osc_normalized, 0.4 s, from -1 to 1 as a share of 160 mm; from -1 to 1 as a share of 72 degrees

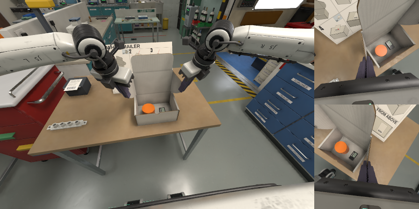R 536 -182 168, 30 15 -94, 48 -88 1, 3. L 527 82 168, 31 -12 -94, -41 -91 -1, 2. Base. Head -7 48. Camera 148 -10 505, 66 -8 -74, -13 -99 0

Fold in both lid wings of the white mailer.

[-0.107, 0.176, -0.066, 0.032, -0.101, -0.306, 0.94, -0.095, -0.184, -0.066, -0.025, -0.104, 0.303, 0.95, 0.000, 0.000, 0.000, 0.000, 0.000]
